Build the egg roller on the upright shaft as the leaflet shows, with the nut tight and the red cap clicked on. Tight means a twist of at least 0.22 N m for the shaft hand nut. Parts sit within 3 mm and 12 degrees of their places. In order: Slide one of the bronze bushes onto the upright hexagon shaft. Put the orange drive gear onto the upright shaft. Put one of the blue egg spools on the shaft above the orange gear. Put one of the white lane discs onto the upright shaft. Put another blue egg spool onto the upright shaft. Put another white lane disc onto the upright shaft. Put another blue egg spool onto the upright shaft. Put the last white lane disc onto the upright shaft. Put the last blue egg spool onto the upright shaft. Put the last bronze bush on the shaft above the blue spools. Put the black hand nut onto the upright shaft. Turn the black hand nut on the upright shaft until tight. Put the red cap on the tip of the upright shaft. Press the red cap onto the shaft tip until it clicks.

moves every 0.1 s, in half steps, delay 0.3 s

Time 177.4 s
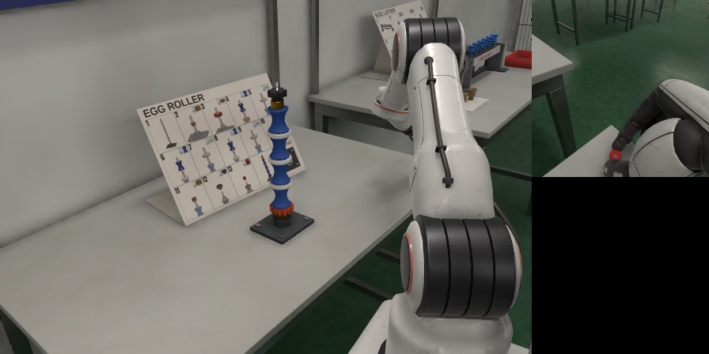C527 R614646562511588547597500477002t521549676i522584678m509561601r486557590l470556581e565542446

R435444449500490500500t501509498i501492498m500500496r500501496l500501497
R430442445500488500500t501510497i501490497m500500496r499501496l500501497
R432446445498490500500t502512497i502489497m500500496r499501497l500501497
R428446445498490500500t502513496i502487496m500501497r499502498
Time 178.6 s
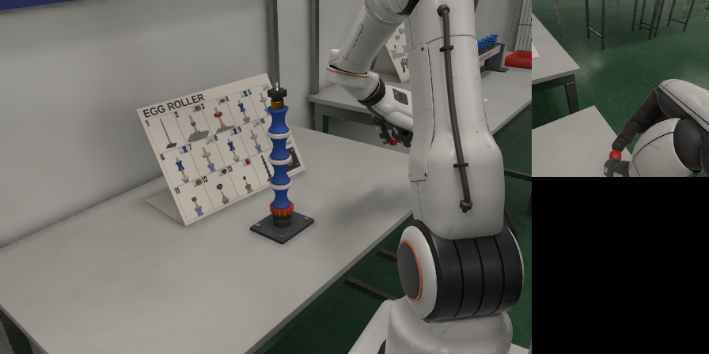C527 R574612531502587549600500498003t522550676i522583678m509564589r486561579l469559572e553509409

R438440446498490502500
R434438445498490502500
R434440443498490502500
R434440445500490502500
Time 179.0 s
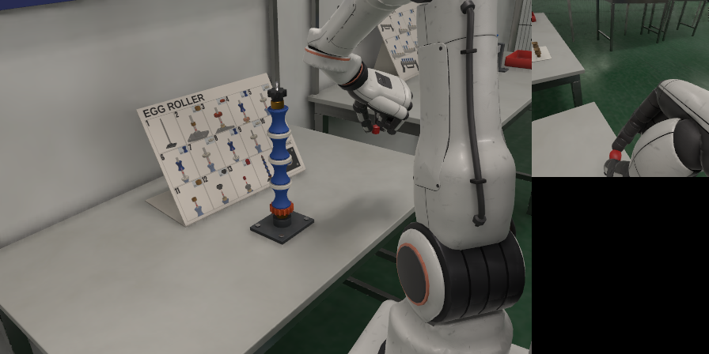C527 R560599518498587549600499505003t522550676i522583678m509564589r486561579l469559572e552503392

R434440445498492502500
R431442447498492500500
R427442447498490500500
R427442449498492502500
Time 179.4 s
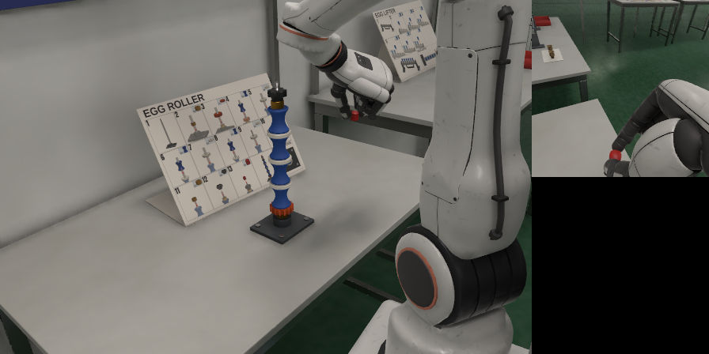C527 R546586506495587549599500512003t522550676i522583678m509564589r486561579l469559572e555501377

R429442451498492502500
R427444451498492502500
R427446453498492502500
R433448457498492502500
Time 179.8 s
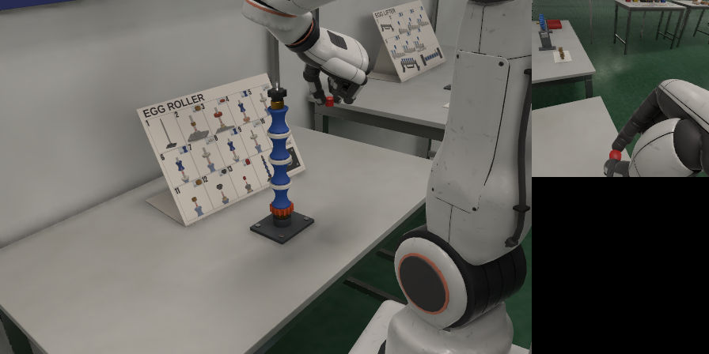C527 R530573494492587548599499517003t522550676i522583678m509564589r486561579l469559572e559501369

R438454464498494502500
R450464475
R463474483
R480486493500498502500
